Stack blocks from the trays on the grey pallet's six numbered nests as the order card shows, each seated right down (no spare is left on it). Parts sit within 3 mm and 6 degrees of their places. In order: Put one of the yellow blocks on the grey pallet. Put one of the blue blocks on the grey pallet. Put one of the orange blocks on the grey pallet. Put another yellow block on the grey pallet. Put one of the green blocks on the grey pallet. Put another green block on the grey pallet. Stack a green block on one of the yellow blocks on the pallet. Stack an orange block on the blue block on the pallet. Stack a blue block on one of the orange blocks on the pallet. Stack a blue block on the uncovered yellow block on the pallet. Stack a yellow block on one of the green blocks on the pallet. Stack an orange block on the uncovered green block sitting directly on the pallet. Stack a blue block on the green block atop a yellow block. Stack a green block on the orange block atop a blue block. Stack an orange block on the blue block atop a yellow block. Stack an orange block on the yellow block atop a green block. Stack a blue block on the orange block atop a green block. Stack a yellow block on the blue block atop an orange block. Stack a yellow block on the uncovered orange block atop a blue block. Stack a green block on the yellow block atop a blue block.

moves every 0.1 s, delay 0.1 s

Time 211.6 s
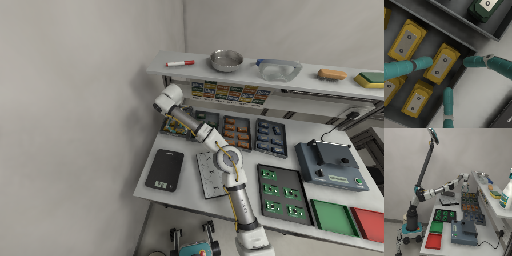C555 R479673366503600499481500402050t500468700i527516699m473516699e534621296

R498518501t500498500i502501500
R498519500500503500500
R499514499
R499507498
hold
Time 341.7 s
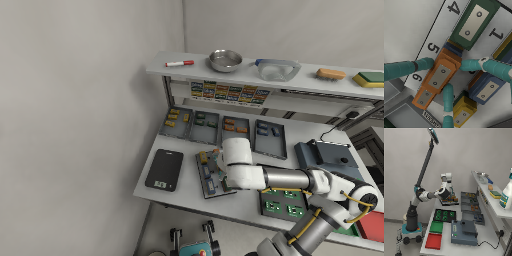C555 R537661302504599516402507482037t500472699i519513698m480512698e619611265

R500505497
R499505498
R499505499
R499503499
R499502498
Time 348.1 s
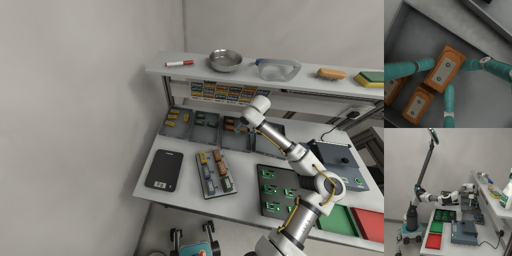C555 R580673367511597522481523405037t500473699i519514699m481513698e617627275

R446468463496528502500e476476511
R435472456495532502500e470470512
R429474452496534502500e467462508
R427475448497536502500i499494499m501495500e466462506
R427476447498537502500e463463506
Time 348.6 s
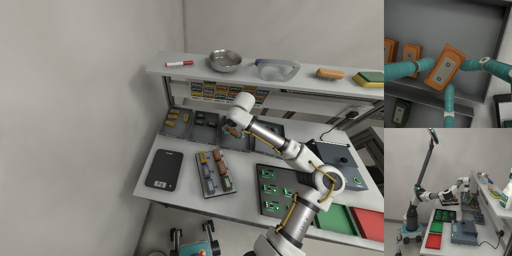C555 R556663351516598512443519420037t500473699i520514699m480513698e607614278

R427479447498537502500e463467505
R427482447498536502500e461469505
R427487447498536502500e461472504
R428491448498535502500i499494499m499495499e460475504
R435498452499532502500e465480503
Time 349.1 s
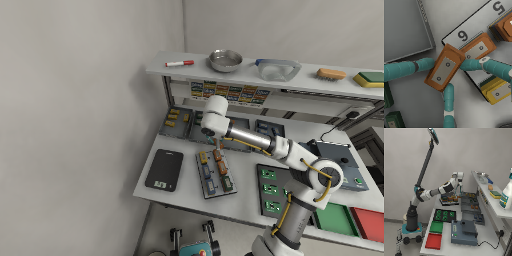C555 R528656330517598502412516456037t500472699i520513699m480513699e592600279

R446505460499528502500e473486502
R463510472498520502500e482493503
R478513483497513502500
R490510492
hold
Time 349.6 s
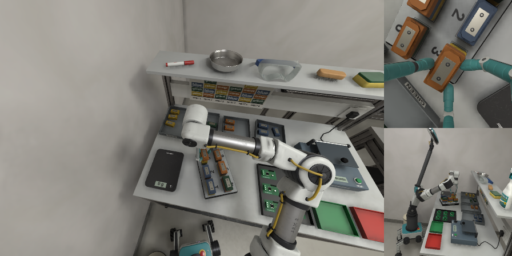C555 R513660319515599496403514481038t500472699i520513699m480513698e584597280

hold
R499499498
hold
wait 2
R500499498504499503500
R501500498507498505500
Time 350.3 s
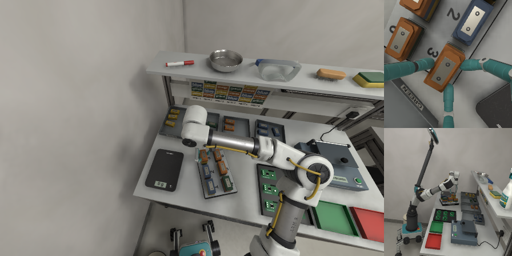C555 R513661319514599495403513482038t500472699i520513699m480513698e585597280

R501502498507498505500
R501503498
R499505499
R499506499
hold
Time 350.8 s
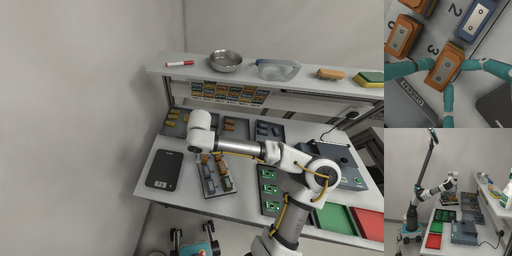C555 R513662319510600502402510481038t500472699i520513699m480513698e589598279

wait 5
R499500498
hold
hold
hold
Rt500506499i500496500m499497500
R499499499t500502500i500499500m500499500
Rt500499500i501500500m499500500
Rt500499500i501501500m499501500
Rt500498500i502501500m498501500
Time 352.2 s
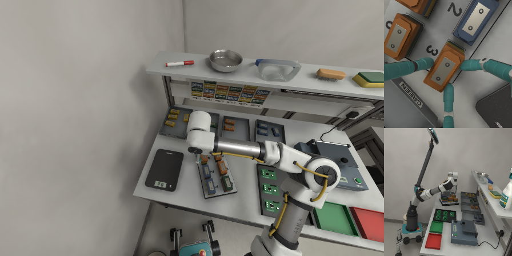C555 R513663319510600502402510481041t500470699i521515699m479514698e589599279

Rt500498500i503501500m497501500
Rt500495500i507503500m494503500
Rt500497500m494503501
Ri505501501m495502501
R499496499
R500489498501500500500
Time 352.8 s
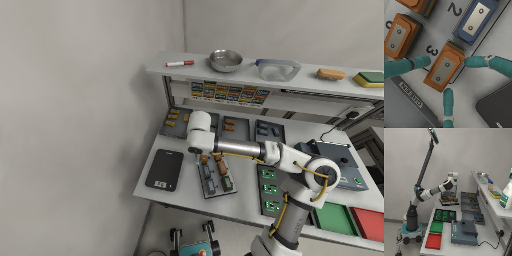C555 R513663319510600502402510481054t500466699i529517699m472517699e589599279

R502481499502499500500i501500500
R507473502502497499500m499500500
R518472507501493498500e508497493
R537478516501487497500e519505493
R557488524501482497500e534514491
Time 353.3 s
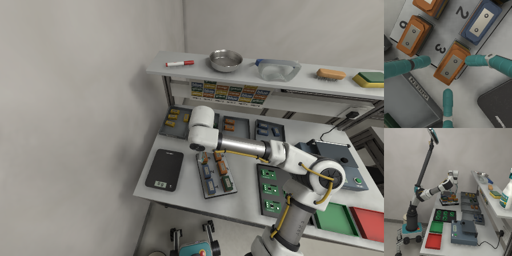C555 R518655321511599504404511475055t500466699i530517700m471517699e592597277

R572498530502478496500
R580506533502476496500
R583511534502475495500e549536489
R583513535502475495500e546536487
R584514534503474495500e543535485
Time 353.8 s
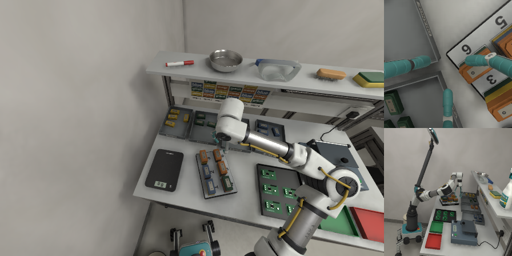C555 R549656335513599510417516446055t500466699i530517700m471517699e609608272

R584513534503474495500e541534482
R584513534504474496500e538533481
R584513534504474496500e534533482
R585514534504474496500e530532483
R585514535504474496500e526529483
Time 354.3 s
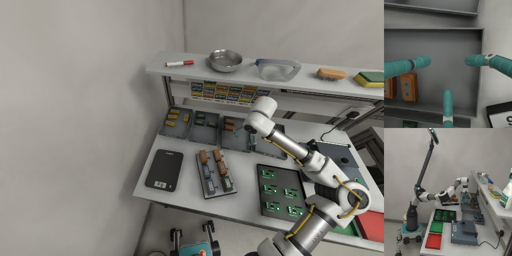C555 R582662350512598519442522422055t500466699i530517700m471517699e624621265

R585514535504474496500e522527484
R581514533505475497500e518523487
R572517528506478497500e517524486
R559519522506481497500e514520488
R540517515503487498500
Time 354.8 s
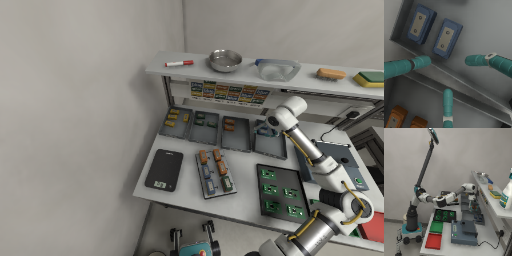C555 R612669363507596527470528409055t500466699i530517700m471517699e631630259

R522512509499492499500
hold
hold
hold
hold
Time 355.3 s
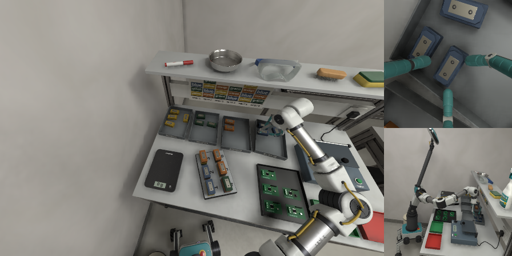C555 R617672366506596527477527407055t500466699i530517700m471517699e631631260

hold
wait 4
R499507497497500501500
R498516497493500501500
R498521497492500501500
R498521498494500501500
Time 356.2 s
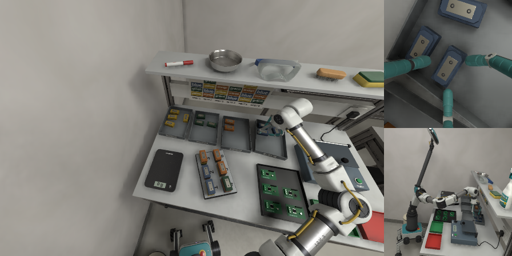C555 R617675365505597523477524406055t500466699i530517700m471517699e630631262

R499513498
hold
hold
hold
Rt500503500i497499500m502499500
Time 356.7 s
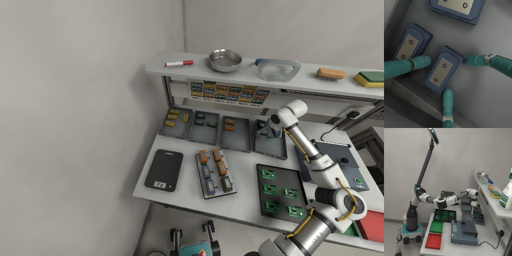C555 R617680365504598519477520405055t500466699i530517699m471516699e630632262

Rt500508500i493496500m504498500
Rt500505500i496498500m504498500
Rt500505500i496498500m504498500
Rt500499500i496498500m504497500
Rm504497500
R499497499t500503499i498499499m502498499
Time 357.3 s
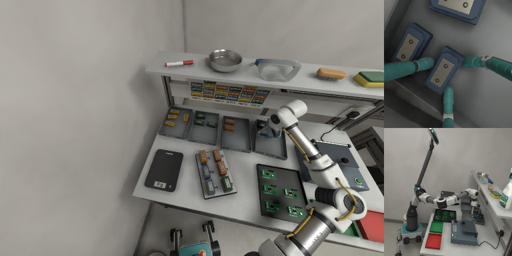C555 R617680365504598519477520405044t500470700i524514700m476514700e630632262

R499491498502500499500t500509498i494496498m506496498
R497483497505501499500t500509498i494496498m506496498
R492471494508505499500
R484462490509510499500t500508498i495495498e504493491
R470464484503516500500i496494498m502497499e496485499
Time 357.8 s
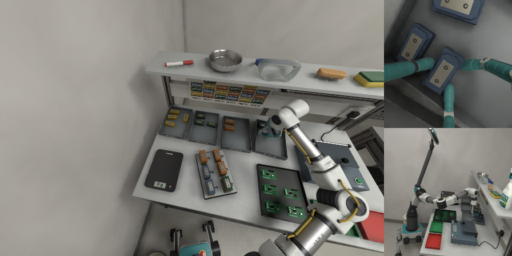C555 R616675364506597524474525407038t500472699i521514699m480513698e631631259

R456469478496520502500t500507499
R440477471492523503500
R428482466492526503500
R421484460495528502500e482480514
R418485458497530502500e481479513
